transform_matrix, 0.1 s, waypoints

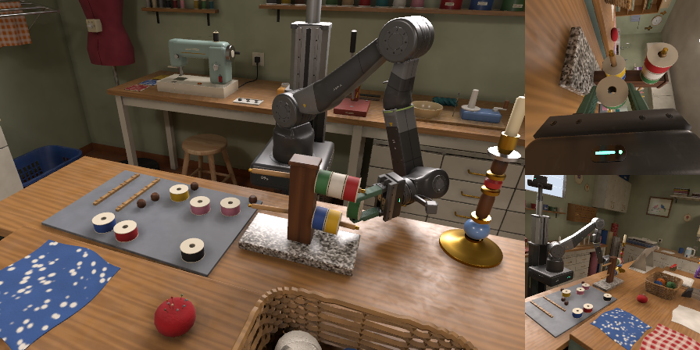R 469 253 92, 66 -75 -9, 9 -4 99, 52. Base. Camera 1212 255 570, -84 -27 -48, -31 95 0
matrix: 0.748 0.092 0.657 0.469 0.662 -0.041 -0.748 0.253 -0.041 0.995 -0.092 0.092; gripper: 0.052
base: 0.000 0.000 0.000

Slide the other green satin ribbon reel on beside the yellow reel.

matrix: 0.686 0.175 0.707 0.482 0.714 0.028 -0.700 0.295 -0.142 0.984 -0.106 0.076; gripper: 0.042
base: 0.000 0.000 0.001
